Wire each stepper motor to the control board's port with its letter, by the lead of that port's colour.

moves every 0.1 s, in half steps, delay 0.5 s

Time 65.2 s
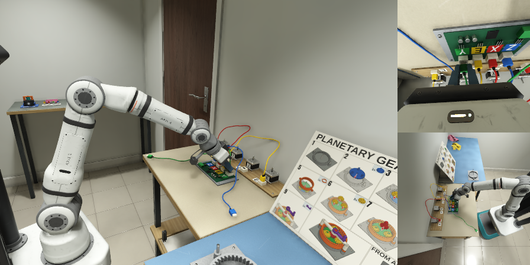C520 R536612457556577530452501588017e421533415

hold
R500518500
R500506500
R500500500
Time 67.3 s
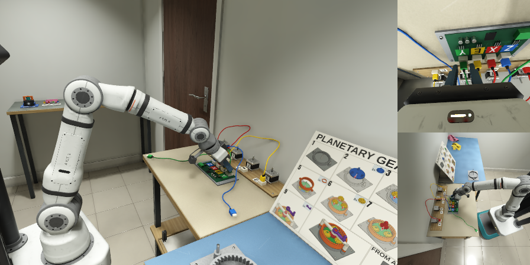C520 R534610456555578529452501588028e419532414

R378482562490524567500
R376494563491524568500
R376498563491524568500
R376502563491524568500
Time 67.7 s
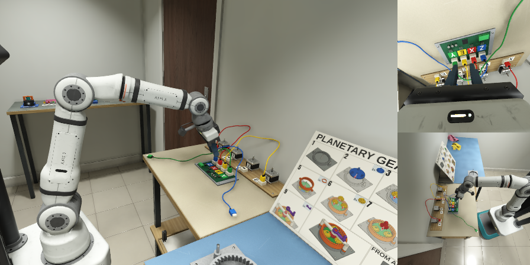C520 R517594459530593521464490593028e413531414

R380514564491524568500
R386530561491524568500
R403544553492522564500
R424552541494518554500
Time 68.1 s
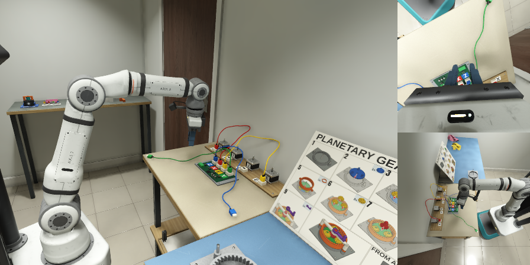C520 R492591472487598513489485598028e418533420

R449548530495514542500
R470534518498510528500
R484518509499506516500
R493508503
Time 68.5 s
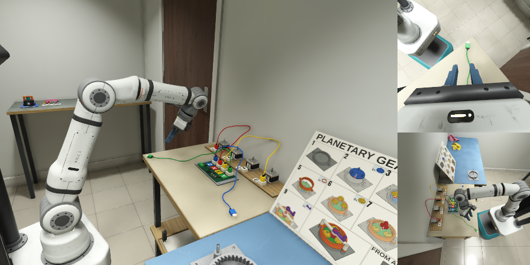C520 R468595485445582514512492599028e422535426

hold
hold
hold
R487508503
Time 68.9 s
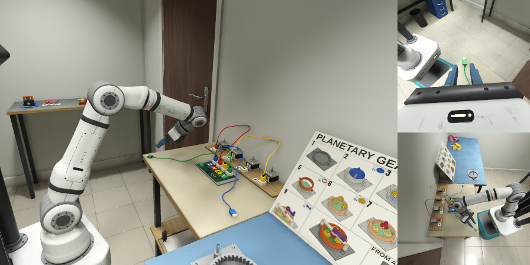C520 R458604490427566518523499597028e427538431

R474520507
R461532510502502500500
R455542511
R461548508
R476548505500500498500
